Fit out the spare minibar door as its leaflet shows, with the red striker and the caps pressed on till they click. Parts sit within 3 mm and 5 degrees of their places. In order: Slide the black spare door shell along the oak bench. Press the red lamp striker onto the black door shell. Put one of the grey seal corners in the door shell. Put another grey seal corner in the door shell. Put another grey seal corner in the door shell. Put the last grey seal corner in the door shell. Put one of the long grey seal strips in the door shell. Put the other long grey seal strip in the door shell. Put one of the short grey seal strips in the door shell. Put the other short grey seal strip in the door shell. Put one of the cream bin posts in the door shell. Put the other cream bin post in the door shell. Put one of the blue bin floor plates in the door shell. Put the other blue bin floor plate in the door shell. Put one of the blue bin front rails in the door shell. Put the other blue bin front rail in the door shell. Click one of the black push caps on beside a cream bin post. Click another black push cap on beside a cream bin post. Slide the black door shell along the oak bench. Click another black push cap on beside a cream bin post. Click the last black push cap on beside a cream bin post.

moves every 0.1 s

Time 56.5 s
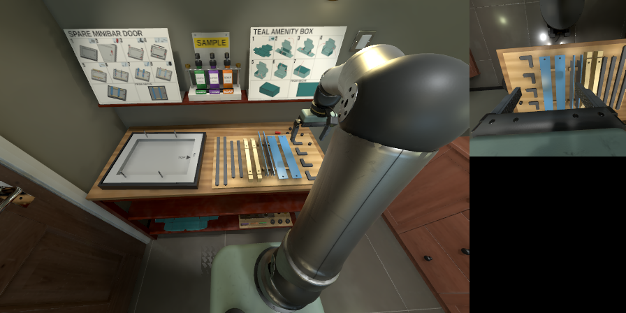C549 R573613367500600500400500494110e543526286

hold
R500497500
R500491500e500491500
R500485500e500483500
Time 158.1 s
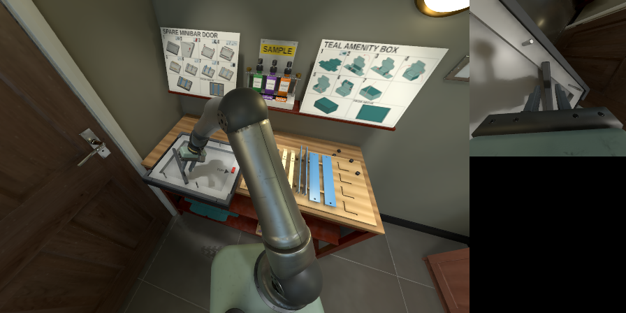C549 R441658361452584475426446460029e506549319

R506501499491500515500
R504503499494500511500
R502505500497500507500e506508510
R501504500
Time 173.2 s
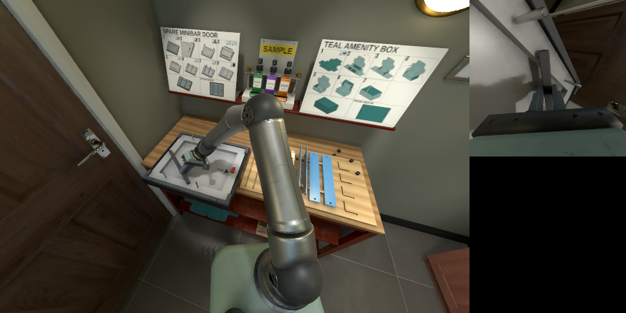C549 R434665364432570477441430460016e518559333

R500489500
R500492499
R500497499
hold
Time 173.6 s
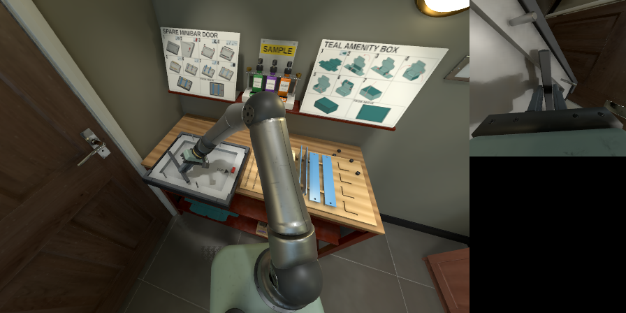C549 R434663364432570477441430460019e518557331

hold
hold
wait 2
R500504500
R500507500
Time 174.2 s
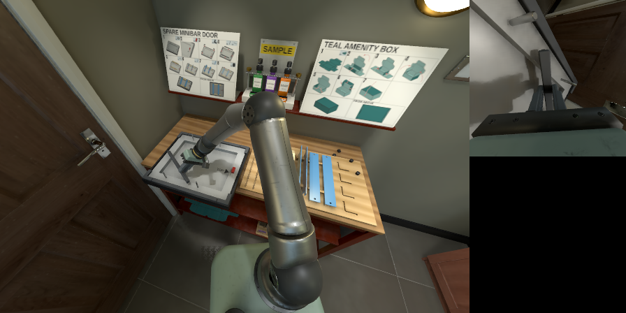C549 R434663364432570477442430459017e518558331

R500507501
R500506501499501499511
R500504500
hold
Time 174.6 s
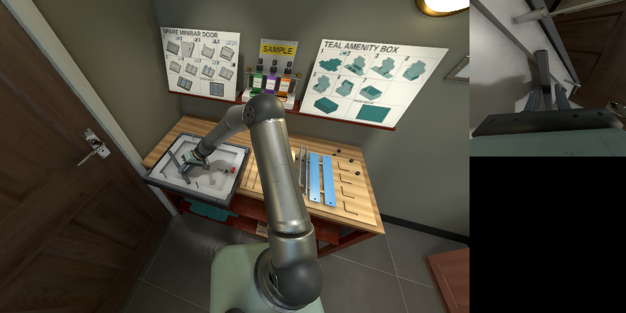C549 R434666364432569477442429460028e518559333

hold
hold
R502498501
R503497502
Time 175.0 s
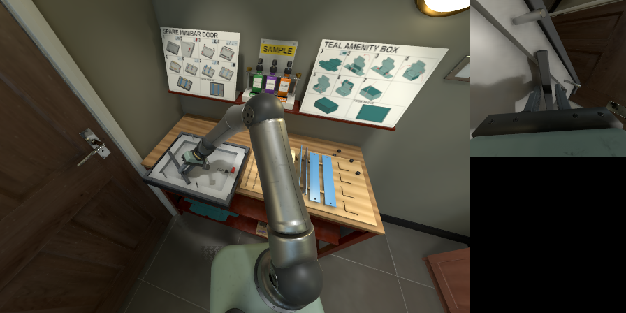C549 R435665364432570477441430460028e518559332

R504496503
R505494503
R505489503498497499500
R504486503496495497500
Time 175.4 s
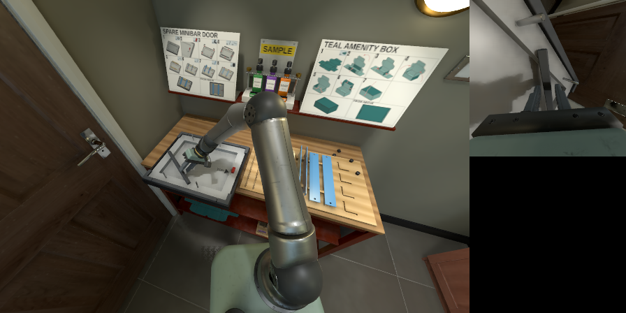C549 R437662365433570475442429460028e518558331

R504491503494493496500
R505497502493492496500
R505501502495493496500
R504500502497495497500
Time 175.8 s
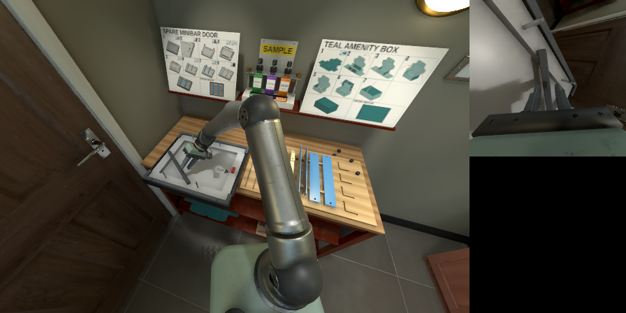C549 R439660366440571463442429460028e515560332

R502500501
hold
hold
hold
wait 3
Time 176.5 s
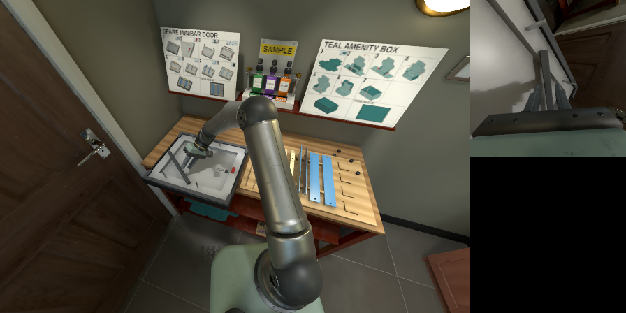C549 R439660367442571460442430459028e514561333

R495505497502499497500
R491511494504498494500
R489514493503498495500
R491513494
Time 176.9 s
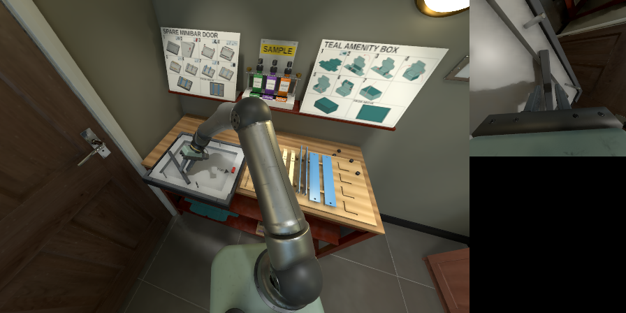C549 R436664365447576462439435455028e510562332

R493510495
R496506496
R498503498
hold
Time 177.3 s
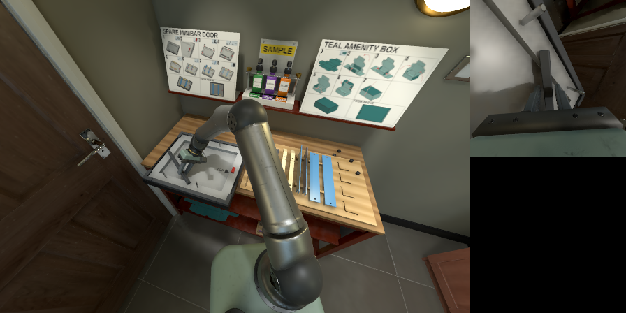C549 R434667363448576462439435455028e508563333

hold
R500500500500500500495
hold
hold
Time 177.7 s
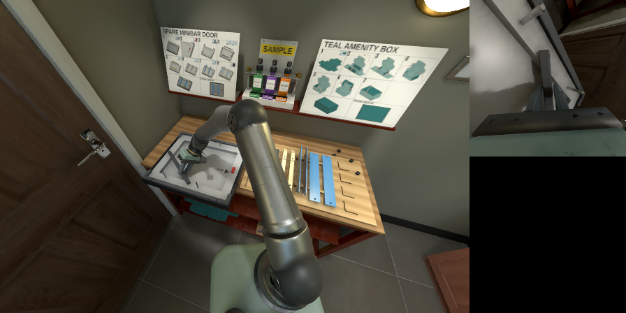C549 R434667363448576462439435455023e508563333

hold
R500500500500500500477
hold
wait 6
R500499500
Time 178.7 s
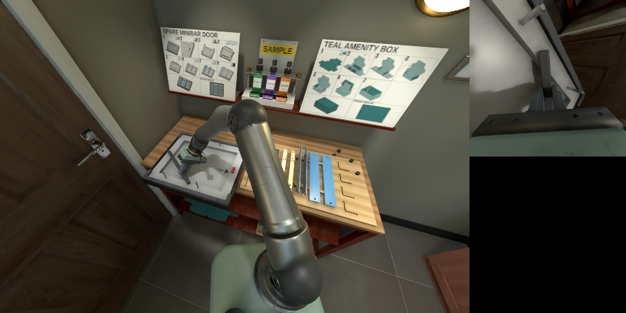C549 R434667363448576462439435455017e508563333

R500497500
R500494500
R500490500
R500488500
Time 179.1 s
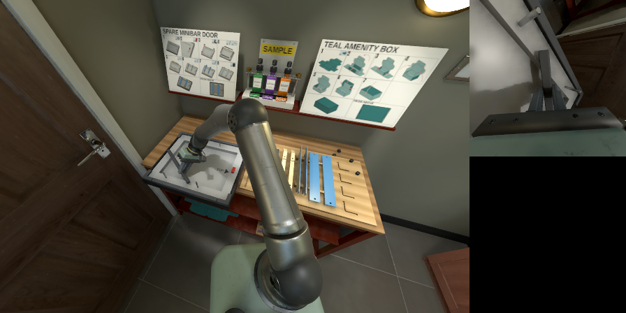C549 R434664363448576462438435455017e509562332

R500492500
hold
hold
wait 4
R500498500
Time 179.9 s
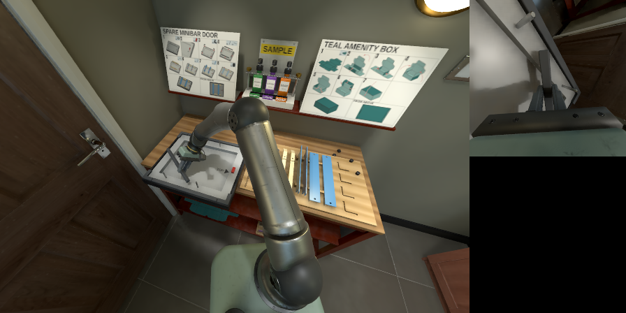C549 R434662363448576462439435455017e509561331

R501494500
R505485500501502499500
R512477499502504497500
R529476496505511493500
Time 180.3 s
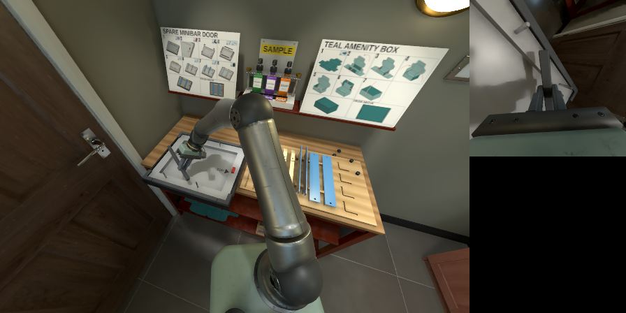C549 R436658363448577464437436456017e511555327

R544481495508518489500
R550488495508521486500
R549495495507523484500
R549499495506524483500
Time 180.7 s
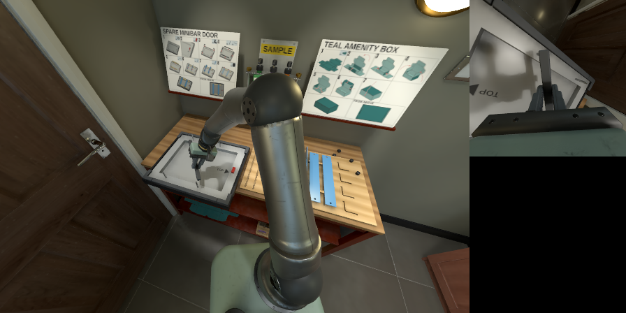C549 R457651361458590489414456474017e516538308

R549500494505524483500
R549502494503523482500
R549504493501523482500
R548507492500522483500
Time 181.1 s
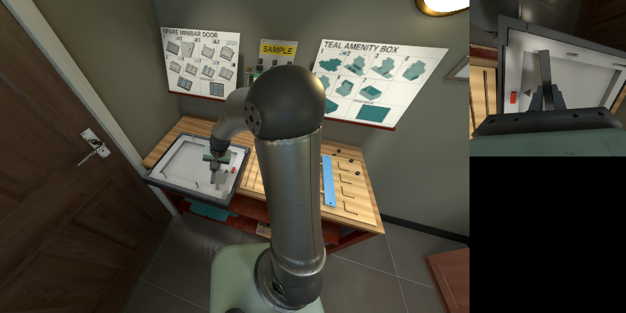C549 R479651358482598505402481507017e516531294

R545510492500519485500
R537515493499514489500
R527518495499510492500
R516517498499506495500
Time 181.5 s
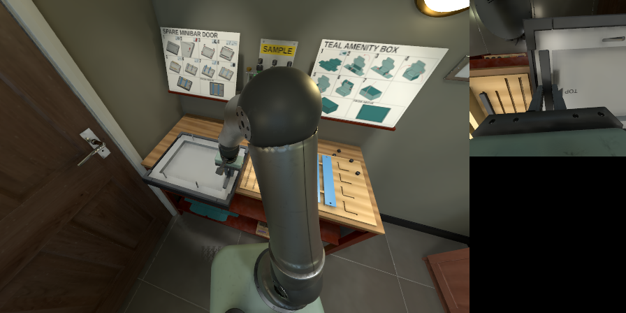C549 R495657354500600506404498529017e513531293

R507513499e490505506
R502507500e493503503
R500502500e498501501
hold
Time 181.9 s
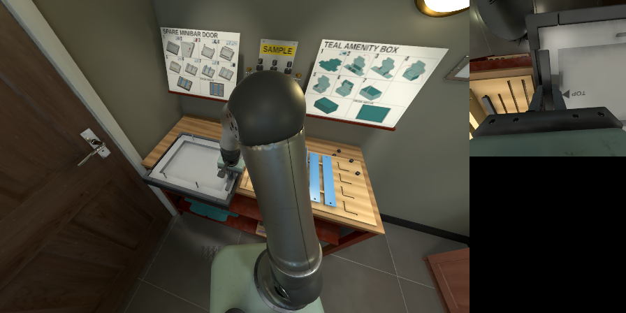C549 R497661354502600506405500531017e510533295

hold
hold
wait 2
R506503498
R511506497
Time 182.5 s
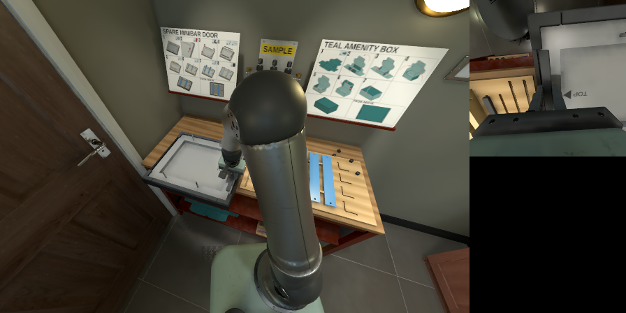C549 R498662354502600506405500531017e511533295

R510507498
R505507499
R503506499
R501504499
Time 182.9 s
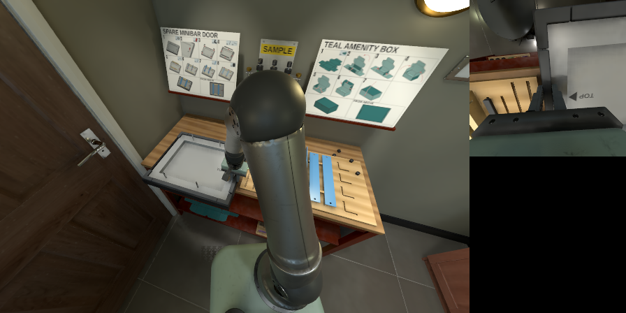C549 R501665353502600506405500531017e511534297

R500503500
R500503500
R500503500
R500503499
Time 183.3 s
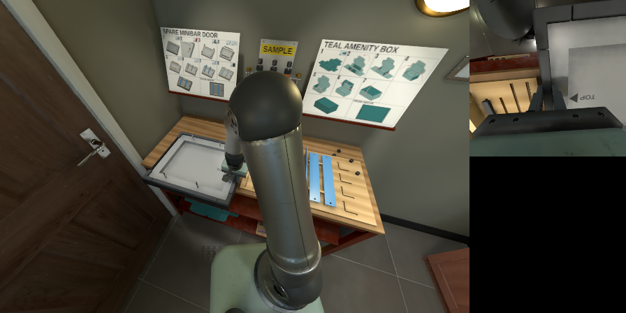C549 R501666353502600506405500531017e511534298

R500503499499500500500
R500502500498500500500
R499502500498500500500
R500502500498500501500
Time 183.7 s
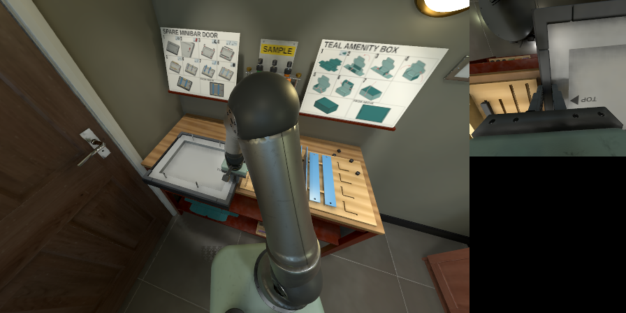C549 R501667353502600503405500531017e510535299

R500502500498500501500
R500502500
R500501500499500500500
R500501501499500501500
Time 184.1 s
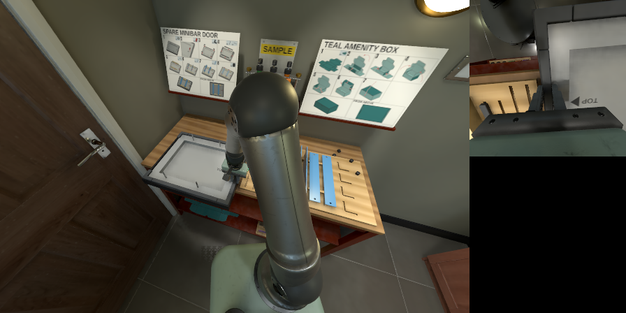C549 R501668353500600500405500531017e511536301

hold
hold
R500501500500500500510
R500501500500500500508
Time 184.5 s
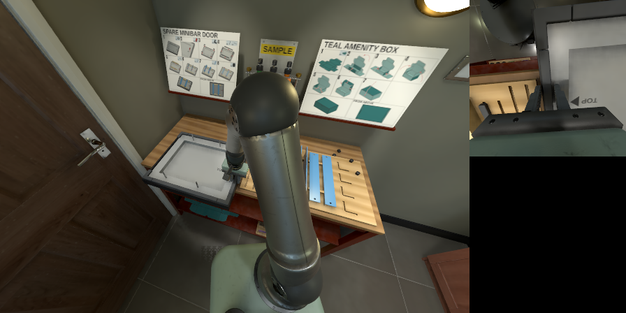C549 R501668353500600500405500531027e511536301

hold
hold
R500499500
R503491501
R510482502
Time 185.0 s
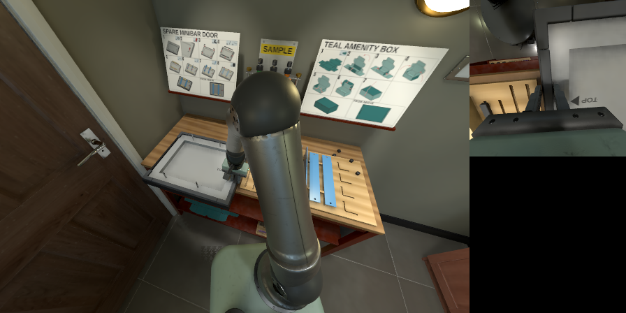C549 R502666353500600500405500531025e512535300

R528484504
R546491507
R557497509
R559500509
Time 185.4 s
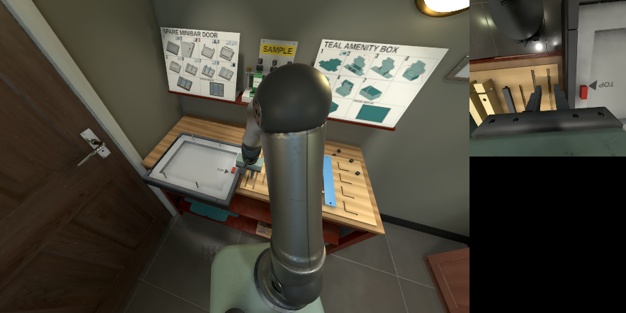C549 R516662355500600500405500531025e521532299

R556501508
R550502507
R541503506
R532504505
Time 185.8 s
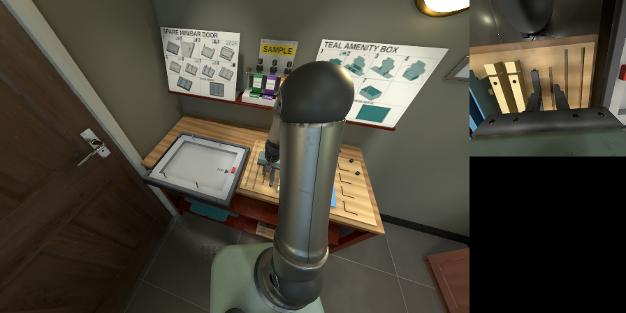C549 R542663359500600500405499531025e529533304

R522506503
R513506502
R505503501
R501501500
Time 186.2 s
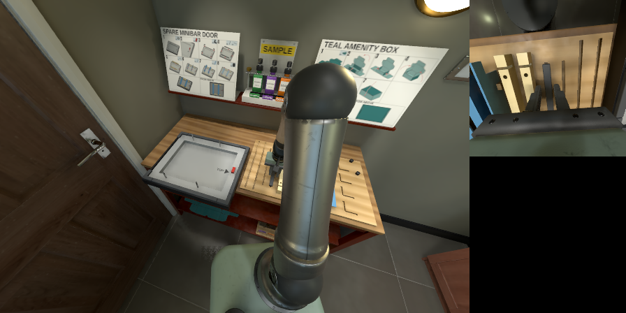C549 R549665360500600500405500531025e532535306

hold
hold
hold
R499509500
R499517500
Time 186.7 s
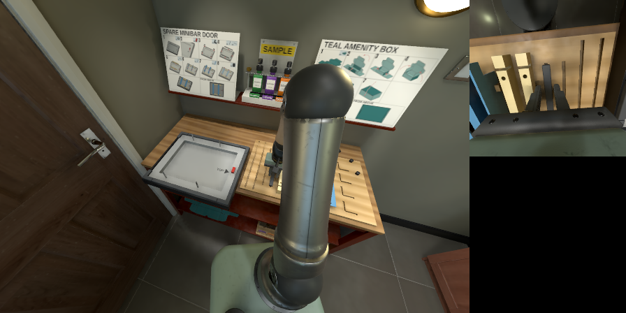C549 R548668360500600500405500531025e532536308

R500519500
R500516499
R500512500
R500507500500499500500
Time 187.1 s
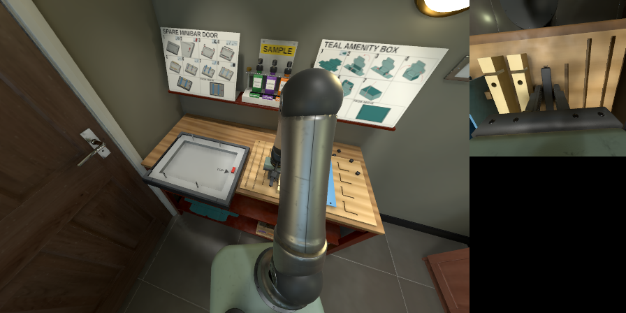C549 R548674360500600500405500531025e533539313

R500503500
R500501500500500500475
hold
hold
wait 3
